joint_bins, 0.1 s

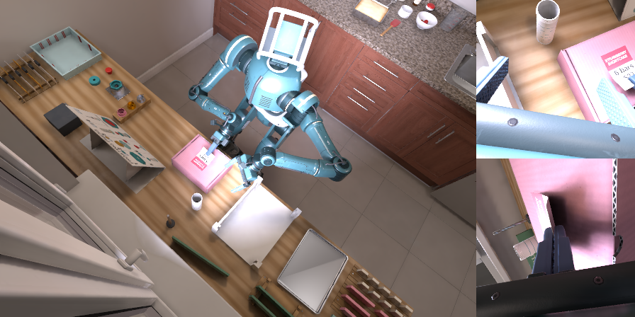R joints 44 11 -74 117 -6 -98 -22, 444 40 97, 82 12 -56, -56 -9 -83, 0. L joints 104 72 -97 123 -101 57 29, 486 236 214, 57 -29 -77, -45 -89 0, 110. Torso joints 375. Base. Camera 897 505 1357, -39 -25 -89, -74 66 14

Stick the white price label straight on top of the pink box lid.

129 126 133 126 137 124 125 10 128 128 128 128 128 128 128 255 128 128 128 128
